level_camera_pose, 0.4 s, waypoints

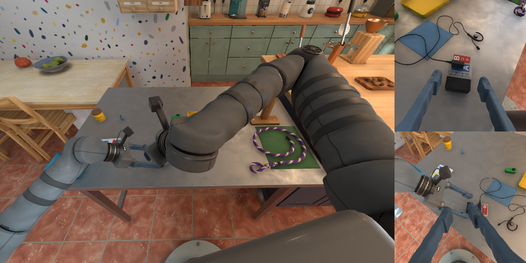R -130 367 280, -50 70 51, 71 0 70, 30. L -180 548 355, 63 69 34, 47 0 -88, 71. Camera 606, 0 74 68, 100 0 0
R467592320450570551571500570030 L455637339563569534547500412071

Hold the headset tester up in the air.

R468592320450570550571500571030 L457639340563569534548500412066
